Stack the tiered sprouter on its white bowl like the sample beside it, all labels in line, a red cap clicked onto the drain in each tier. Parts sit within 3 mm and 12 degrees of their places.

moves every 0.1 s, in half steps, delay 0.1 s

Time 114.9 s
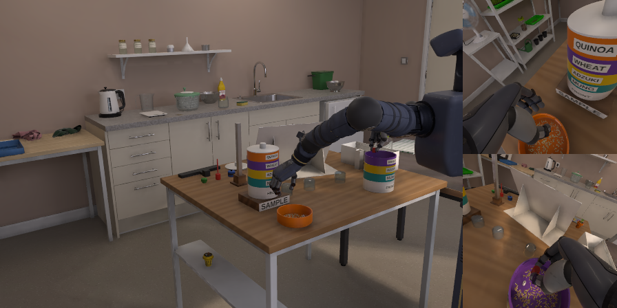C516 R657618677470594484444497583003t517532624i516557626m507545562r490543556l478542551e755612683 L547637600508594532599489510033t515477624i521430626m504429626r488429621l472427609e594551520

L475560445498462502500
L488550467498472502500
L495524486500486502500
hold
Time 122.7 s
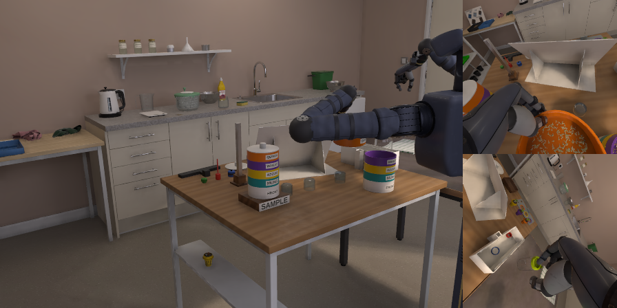C516 R707559727523594525428500569014t515526624i515567626m506543574r490541566l479539560e780557689 L615600672530593519575488435000t515461624i521449626m504449624r488453622l472451609e564576596

L593516547500524498500e528524603
L589526545500526498500e531522588
L576546540500528498500
L558562529502528498500
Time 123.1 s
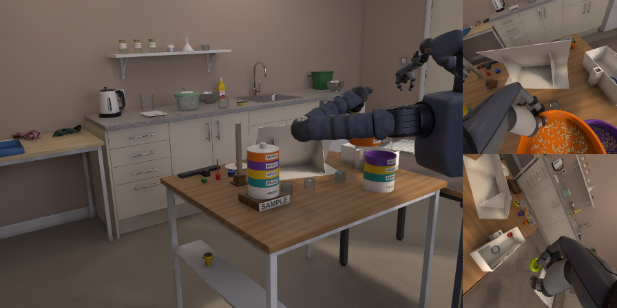C516 R707559727524594525427501568014t515526624i515567626m506543574r490541566l479539560e779557689 L635604682534593512562487422000t515461624i521449626m504449624r488453621l472451609e570581615

L531544514502518498500
L508516502
hold
hold
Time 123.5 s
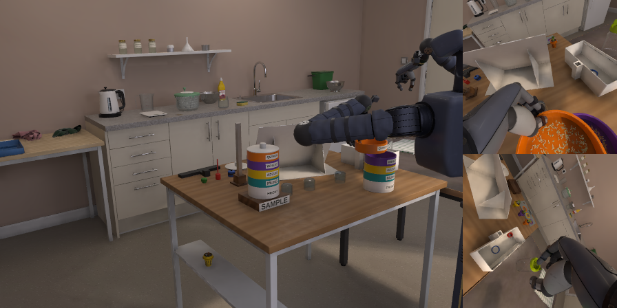C516 R707559726524594525427500568014t515526624i515567626m506543574r490541566l479539560e779557689 L641612684536593509553487416000t515461624i521449626m504449624r488453621l472451609e571585616

L500498500
Lm501503499
L512500505
L533504514498500500500
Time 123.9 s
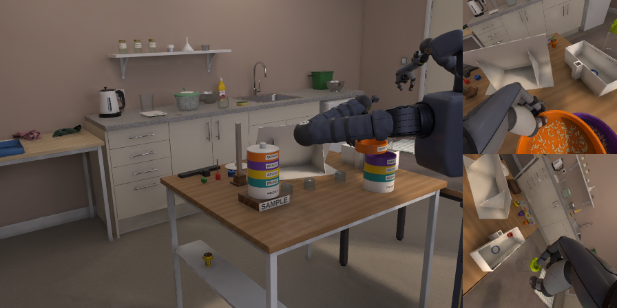C516 R707559726524594525427500568014t515526624i515567626m506543574r490541566l479539560e779557689 L641612684536593509553488416000t515461624i521449626m504449624r488453622l472451609e571585617

L547508521498502500500
L551510523498502500500
L543512518
L529512512
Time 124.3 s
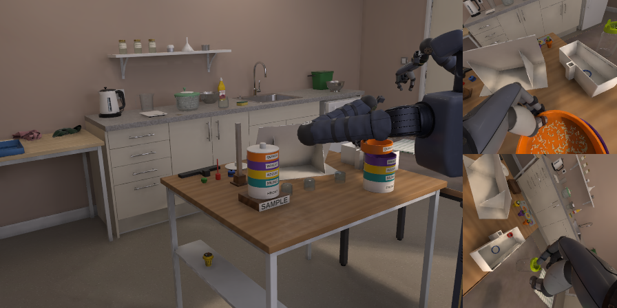C516 R707559727524594525427501568014t515526624i515567626m506543574r490541566l479539560e779557689 L651614689536593507552487416000t515461624i521449626m505449624r488453622l472451609e578588628

L514514505
L506514502
L502512500
L500510500
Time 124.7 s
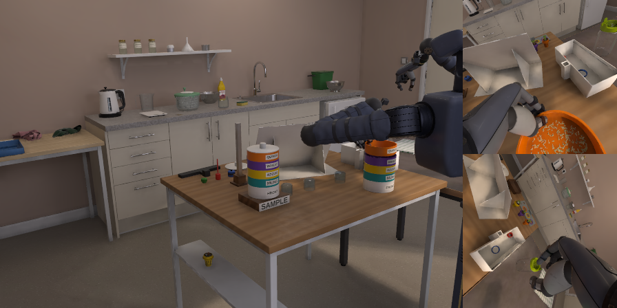C516 R707559726524594525427500568014t515526624i515567626m506543574r490541566l479539560e779557689 L654617690536593507552487416000t515461624i521449626m505449624r488453622l472451609e580589630

L500510500
L500510498
hold
L500502500
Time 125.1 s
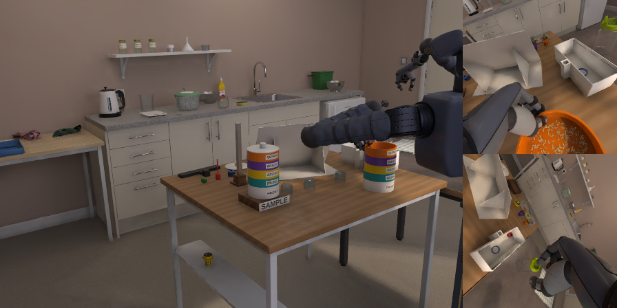C516 R707559726524594525427500568014t515526624i515567626m506543574r490541566l479539560e779557689 L654619690536593507552487416000t515461624i521449626m505449624r488453621l472451609e580591629

hold
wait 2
Lt502484494i499512495m500501500r500502499
Lt500501500i500501500m500501500r500501500
Lt500501500i500498500m500499500r500498500l500498500
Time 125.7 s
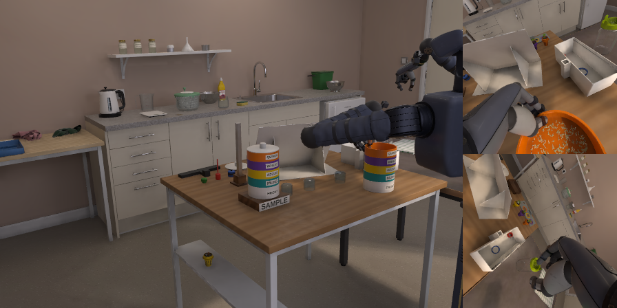C516 R707559726524594525427500568014t515526624i515567626m506543574r490541566l479539560e779557689 L654619690536593507552487416000t516462624i523449626m505449625r487453622l472451609e580591629

Lt500502500i499496501m500497500r500497500l500497500
Lt500502500i500496500m500495500r500496500l500496500
Lt500506499i501487499m500491500r500488500l500488500
Lt500515499i501477497m500485500r499475502l500479500
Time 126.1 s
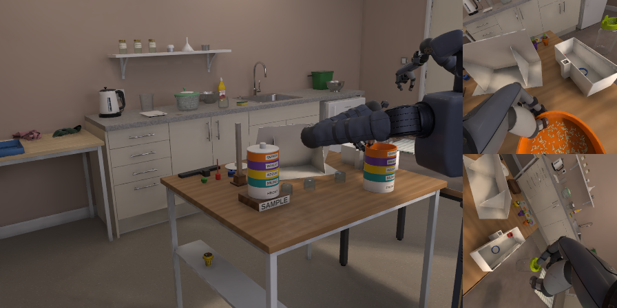C516 R707559726524594525427500568014t515526624i515567626m506543574r490541566l479539560e779557689 L654619690536593507552487416007t515466624i522445627m505443625r488447622l472445609e580591629

Lt500512500i499482498m500487500r500481500l500482500
Lt500506501i499491500m499491501
Li499500501
L500494500l500499500
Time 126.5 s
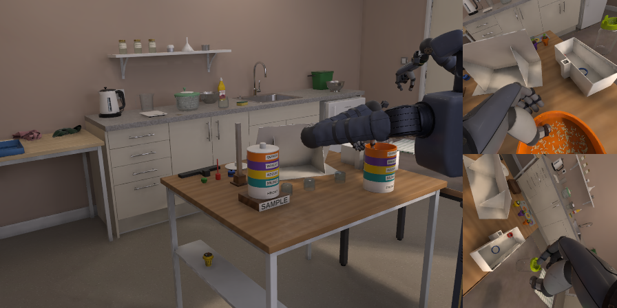C516 R707559726524594525427500568014t515526624i515567626m506543574r490541566l479539560e779557689 L654619690536593507552487416034t515477624i521428625m504430625r488429622l472427609e580591629

L500482500e496482502
L500468500e498476506
L500458498
L501444510
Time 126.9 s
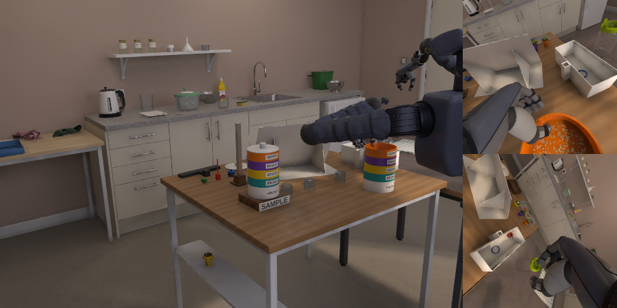C516 R707559726524594525427500568014t515526624i515567626m506543574r490541566l479539560e780557689 L654613690536593508552487416033t515477625i521429625m504429626r488428622l472427609e579587630

L500432534502502502500
L501426556504500504500
L502430568506500504500
L500436572506500504500
